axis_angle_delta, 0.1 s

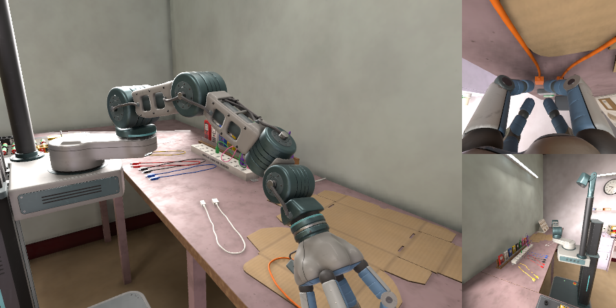R 297 -758 36, -12 -75 -65, 63 -56 54, 31, tips 0 -25 157, 25 0 157, 0 25 157, -25 0 157. Base. Camera -42 -921 416, 54 79 -30, 83 -56 1

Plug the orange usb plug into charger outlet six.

position: 0.2 0.0 -0.9; rotation: -0.59 0.80 0.09 0.2; thumb: 0.0 0.0 -0.1; index: 0.0 0.0 0.0; middle: 0.0 0.0 0.0; ring: 0.1 0.0 -0.1
base: 0.0 0.0 0.0
